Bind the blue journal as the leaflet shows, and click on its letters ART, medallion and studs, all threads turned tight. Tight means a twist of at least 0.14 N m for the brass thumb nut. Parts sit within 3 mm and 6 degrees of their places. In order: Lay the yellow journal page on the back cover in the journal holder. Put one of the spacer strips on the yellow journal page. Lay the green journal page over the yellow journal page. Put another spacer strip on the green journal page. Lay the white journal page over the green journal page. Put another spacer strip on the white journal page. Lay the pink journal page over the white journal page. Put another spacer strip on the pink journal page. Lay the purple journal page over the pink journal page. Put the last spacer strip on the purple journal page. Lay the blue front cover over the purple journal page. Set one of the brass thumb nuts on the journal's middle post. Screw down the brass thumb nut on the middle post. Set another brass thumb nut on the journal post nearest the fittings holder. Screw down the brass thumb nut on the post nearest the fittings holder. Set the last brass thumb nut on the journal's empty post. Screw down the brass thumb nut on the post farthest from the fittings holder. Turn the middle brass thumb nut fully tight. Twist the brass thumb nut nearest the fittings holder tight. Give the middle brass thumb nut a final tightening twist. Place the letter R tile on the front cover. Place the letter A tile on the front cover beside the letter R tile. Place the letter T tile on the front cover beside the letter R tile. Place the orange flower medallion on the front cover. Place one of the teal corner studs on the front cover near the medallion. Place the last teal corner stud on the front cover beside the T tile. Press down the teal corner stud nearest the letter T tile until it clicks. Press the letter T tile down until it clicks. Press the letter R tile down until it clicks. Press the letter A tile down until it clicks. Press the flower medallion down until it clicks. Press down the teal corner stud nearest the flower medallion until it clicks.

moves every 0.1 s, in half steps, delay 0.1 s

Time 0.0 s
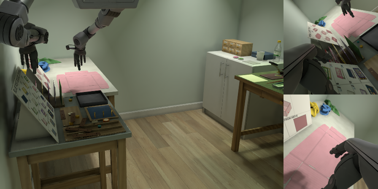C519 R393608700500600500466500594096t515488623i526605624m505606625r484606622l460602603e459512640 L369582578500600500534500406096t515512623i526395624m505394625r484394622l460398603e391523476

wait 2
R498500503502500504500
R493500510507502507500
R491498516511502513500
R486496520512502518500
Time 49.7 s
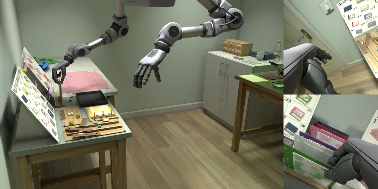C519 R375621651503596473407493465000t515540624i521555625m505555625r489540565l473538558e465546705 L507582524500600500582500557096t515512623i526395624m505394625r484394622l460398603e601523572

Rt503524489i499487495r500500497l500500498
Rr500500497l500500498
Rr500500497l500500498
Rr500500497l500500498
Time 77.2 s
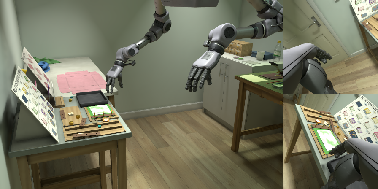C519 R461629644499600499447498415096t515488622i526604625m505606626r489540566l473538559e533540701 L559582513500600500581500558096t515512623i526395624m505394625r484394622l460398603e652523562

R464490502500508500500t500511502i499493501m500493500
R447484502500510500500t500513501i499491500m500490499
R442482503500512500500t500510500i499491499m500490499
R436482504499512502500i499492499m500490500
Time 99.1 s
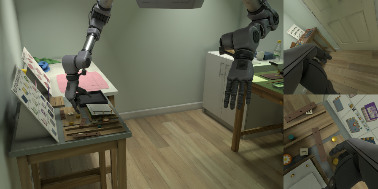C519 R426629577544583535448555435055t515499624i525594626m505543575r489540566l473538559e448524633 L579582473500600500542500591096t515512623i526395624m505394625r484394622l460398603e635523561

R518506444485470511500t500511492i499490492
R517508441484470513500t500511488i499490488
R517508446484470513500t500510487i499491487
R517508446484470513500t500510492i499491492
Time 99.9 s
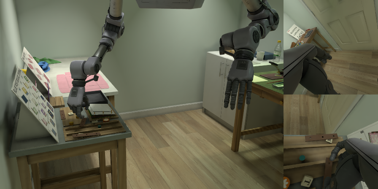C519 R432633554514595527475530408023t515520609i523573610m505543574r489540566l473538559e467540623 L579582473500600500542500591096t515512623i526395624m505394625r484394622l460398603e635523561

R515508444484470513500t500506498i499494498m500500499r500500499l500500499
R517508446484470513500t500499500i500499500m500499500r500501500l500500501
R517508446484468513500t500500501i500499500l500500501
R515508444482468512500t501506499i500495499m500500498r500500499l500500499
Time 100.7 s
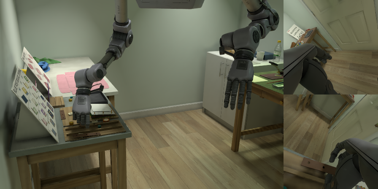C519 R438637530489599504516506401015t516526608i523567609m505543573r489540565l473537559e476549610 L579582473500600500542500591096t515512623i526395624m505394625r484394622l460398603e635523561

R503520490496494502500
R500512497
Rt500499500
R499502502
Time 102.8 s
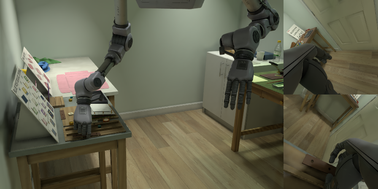C519 R438646529488599502520505402012t515527609i523565609m505544574r489540566l473538560e475552605 L579582473500600500542500591096t515512623i526395624m505394625r484394622l460398603e635523561

Rt500501500i499495500
Rt500502500i499495500
Rt500503500i499495500
Rt500499500i500499500
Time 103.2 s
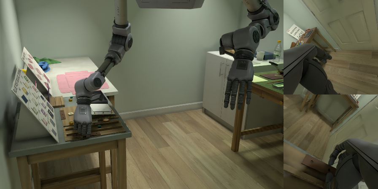C519 R437646529488599502520504402009t515528609i522560610m505544574r489540566l473538560e475552605 L579582473500600500542500591096t515512623i526395624m505394625r484394622l460398603e636523561

Rt501502498i500498498m500500499r500500499l500500499
Rt501505497i500496497m500500497r500500497l500500497
hold
Rt501506498i500494498m500500497r500500497l500500497
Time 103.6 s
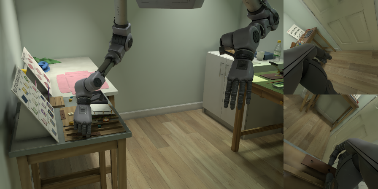C519 R438646529488599502520505402009t515528608i522560609m505544572r489540564l473538557e475552605 L579582473500600500542500591096t515512623i526395624m505394625r484394622l460398603e636523561

Rm500500497r500500497l500500498
Rm500500497l500500498
Rm500500497r500500497l500500498
hold
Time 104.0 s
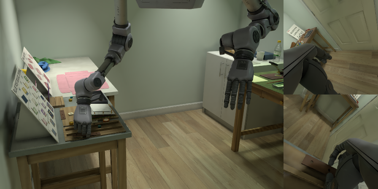C519 R437646529488599502520505402009t515528608i522560610m505544568r489540560l473538554e475552605 L579582473500600500542500591096t515512623i526395624m505394625r484394622l460398603e635523561

Rm500500497r500501497l500501498
R500496500
R500492500m500500497r500501498l500501498
R500490500
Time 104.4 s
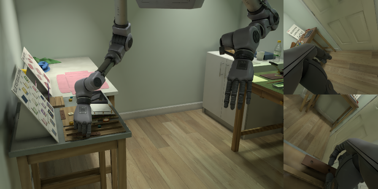C519 R438645529488599502520505402009t515528608i522560610m505544565r488541557l473539552e475551605 L579582473500600500542500591096t515512623i526395624m505394625r484394622l460398603e635523561

R500488500
R500486500m500501499r500501499l500501499
R508482503501496498500
R541460515501474496500
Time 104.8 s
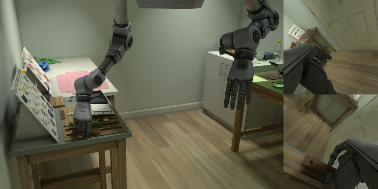C519 R438642529488599502521505402009t515528608i522560610m505545563r488542556l472540551e476551607 L579582473500600500542500591096t515512623i526395624m505394625r484394622l460398603e636523561

R577440530501452491500
R595444538503438490500
R597458537501436488500
R572476527501454488500
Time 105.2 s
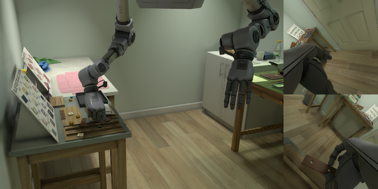C519 R456631536494600500558503419009t515528608i522560610m505545563r488542556l472540551e480546615 L579582473500600500542500591096t515512623i526395624m505394625r484394622l460398603e636523561

R546490518501472491500
R520498507501486496500
hold
R500502500
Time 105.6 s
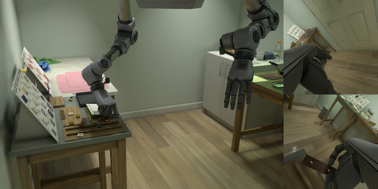C519 R463630538497600499569502427009t515528608i522560610m505545563r488542556l472540551e482545616 L579582473500600500542500591096t515512623i526395624m505394625r484394622l460398603e635523561

hold
B500500499
B501499494
B504498484
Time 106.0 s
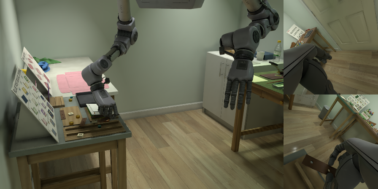C519 R462630539497600500568501426009t515528608i522560610m505545563r488542556l472540551e482546616 L577582472500600500543500590096t515512623i526395624m505394625r484394622l460398603e635523560

B507497472
B510496461
B513495451
B515493442
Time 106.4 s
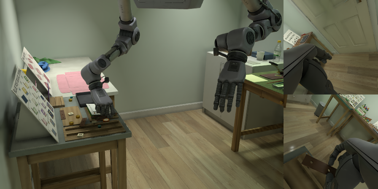C519 R457630544497600500558501418009t515528608i522560610m505545563r488542556l472540551e485545618 L563582463500600500554500584096t515512623i526395624m505394625r484394622l460398603e632523545

B517492434
B518491429
B519491425
B519491423
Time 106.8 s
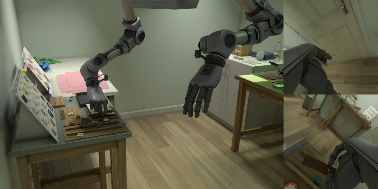C519 R449630555497600500539501408009t515528608i522560610m505545563r488542556l472540551e493545621 L535582453500600500571500570096t515512623i526395624m505394625r484394622l460398603e621523519

B519491423
B519491423
B519491427
Rt501506499i500494496r500501500l500501500 B518491431
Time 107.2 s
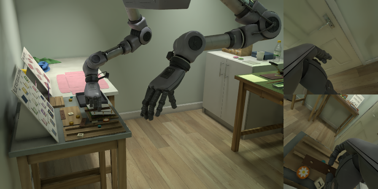C519 R445630566498600501519501402009t515528608i522560610m505545563r488542556l472540551e502545622 L508582449500600500584500554096t515512623i526395624m505394625r484394622l460398603e603523494

B516492438
B513494445
B511495456
B509496466
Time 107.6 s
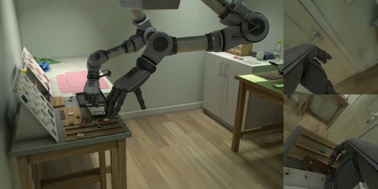C519 R442630577498600501502501400010t515527610i522559609m505545563r488543556l472541551e508545622 L485582450500600500592500539096t515512623i526395624m505394625r484394622l460398603e586523478

B506498477
B503499488
hold
hold
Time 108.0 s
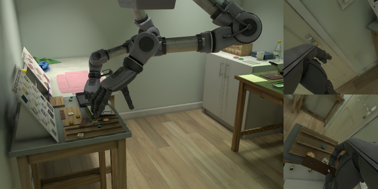C519 R442630579498600501498501400010t515527610i522559609m505545563r488543556l472541551e510545622 L479582451500600500594500535096t515512623i526395624m505394625r484394622l460398603e581523474

hold
hold
hold
R533522489500480497500
R560542481496464495500
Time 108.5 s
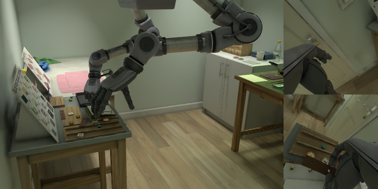C519 R445632579499600502504502400010t515527610i522559609m505545563r488543556l472541551e510546620 L479582452500600500594500535096t515512623i526395624m505394625r484394622l460398603e581523475

R544532482497474498500
R515510496498490499500
hold
hold
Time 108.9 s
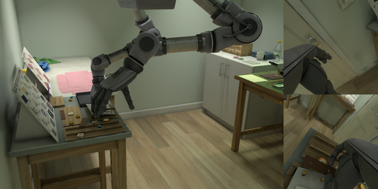C519 R450636577500600500516500401010t515527610i522559609m505545563r488543556l472541551e511547616 L479582451500600500594500535096t515512623i526395624m505394625r484394622l460398603e581523475

hold
hold
Rt501507497i499495498
hold
R498500499
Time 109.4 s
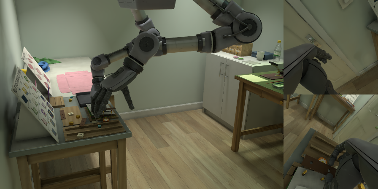C519 R450636577500600499516500401009t515528609i522559609m505545563r488543556l472541551e510547616 L479582451500600500594500535096t515512623i526395624m505394625r484394622l460398603e581523475

hold
R500500500
hold
R499502504
R497504510500498500500
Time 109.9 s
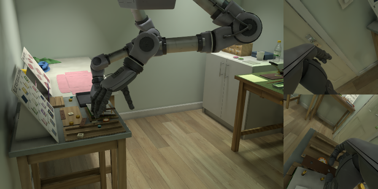C519 R450636577500600500516500401009t515528609i522559610m505545563r488543556l472541551e510547617 L479582451500600500594500535096t515512623i526395624m505394625r484394622l460398603e581523475

R497506515500496500500
R496508517
R496512512502498501500
R498512506
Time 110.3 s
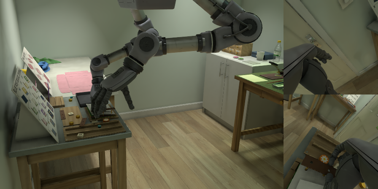C519 R450637580500600500518500402009t515528609i522559610m505545563r488543556l472541551e508547619 L479582451500600500594500535096t515512623i526395624m505394625r484394622l460398603e581523474

R500512500
R500510500
R500510500
R502510501
